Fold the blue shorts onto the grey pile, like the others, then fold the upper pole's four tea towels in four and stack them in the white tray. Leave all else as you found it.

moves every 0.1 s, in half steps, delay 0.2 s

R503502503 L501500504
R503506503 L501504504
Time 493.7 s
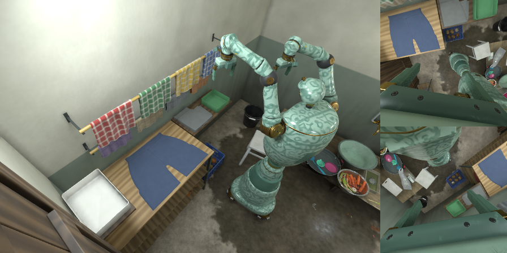C549 R652690529499600500409499458110e719664539 L554679503500600500591500541110e615660483

R501514504e486510489 L501512504e494518512
R501524507e486522489 L501524507e493534523
R502536509e484534490 L500536510e492546522
R501544507e485540494 L501544507e494550521
R501554504e487544500 L501552504e497552525
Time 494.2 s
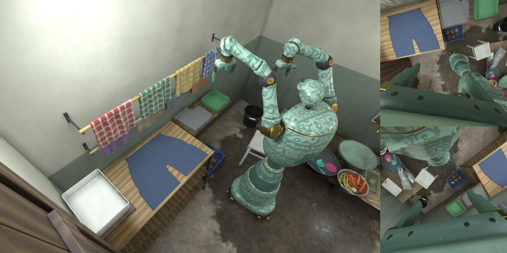C549 R651694529499600500409499458110e719669540 L554684504500600501591499541110e615666488

R503554503e487542503 L501552504e497550525
R504548505e486540501 L502546506e493546516
R504544505497500500500e485540497 L502542506497500500500e490544510
R501540504e484538493 L501540504e488542504
R501542504e484538493 L501540504e489542506
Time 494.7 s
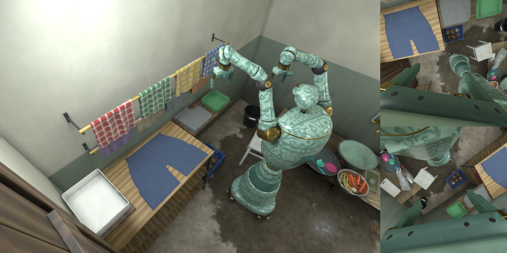C549 R651707530499600500409499458110e719680543 L554697504500600500591500541110e617679495

R503544503e485540497 L501542504e489544509
R504542505e485540497 L501542504e489542506
R502542506e482540497 L502542506e489542506
R501544504e483540498 L501542504e491542508
R503544503e483540498 L501542504e489542509
